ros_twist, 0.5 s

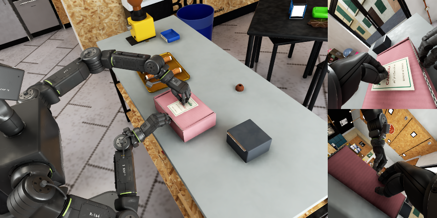R 541 26 54, 86 14 -50, 49 9 87, 16, tips 13 25 105, 18 54 106, 3 53 105, -10 54 102, -23 56 92. L 642 58 86, 12 -17 -98, -55 81 -21, 0, tips 12 -39 103, 18 -43 106, 4 -42 105, -11 -43 102, -23 -44 91. Base. Camera 379 -653 812, 17 69 -70, 92 -36 -13

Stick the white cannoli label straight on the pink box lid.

right_twist: {linear: {x: 0.000, y: 0.000, z: 0.000}, angular: {x: 0.00, y: 0.00, z: 0.00}}
right_gripper: {position: 0.016}
right_thumb: {thumb_x: 0.000, thumb_y: 0.000, thumb_z: 0.000}
right_index: {index_x: 0.000, index_y: 0.000, index_z: 0.000}
right_middle: {middle_x: 0.000, middle_y: 0.000, middle_z: 0.000}
right_ring: {ring_x: 0.000, ring_y: 0.000, ring_z: 0.000}
right_little: {little_x: 0.000, little_y: 0.000, little_z: 0.000}
left_twist: {linear: {x: -0.052, y: -0.010, z: 0.000}, angular: {x: 0.00, y: 0.00, z: 0.00}}
left_gripper: {position: 0.000}
left_thumb: {thumb_x: 0.000, thumb_y: 0.000, thumb_z: 0.000}
left_index: {index_x: 0.000, index_y: 0.000, index_z: 0.000}
left_middle: {middle_x: 0.000, middle_y: 0.000, middle_z: 0.000}
left_ring: {ring_x: 0.000, ring_y: 0.000, ring_z: 0.000}
left_little: {little_x: 0.000, little_y: 0.000, little_z: 0.000}
cmd_vel: {linear: {x: 0.000, y: 0.000}, angular: {z: 0.000}}
